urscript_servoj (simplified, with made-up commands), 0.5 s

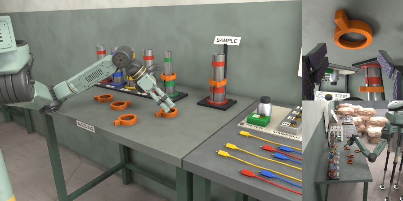R joints -54 62 73 124 115 80 -13, 730 -145 39, 43 -47 -77, 74 67 0, 87. Torso joints 618. Base. Camera -59 -757 412, 71 62 -34, 65 -76 -5
servoj([-0.9346, 1.0823, 1.2749, 2.1667, 2.0157, 1.3895, -0.2292])
rq_move(70)
set_torso([0.618])
set_base([0.000, 0.000, 0.0000])

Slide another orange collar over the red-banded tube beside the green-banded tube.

servoj([-0.9621, 1.0425, 1.3306, 2.1642, 2.0620, 1.3576, -0.2034])
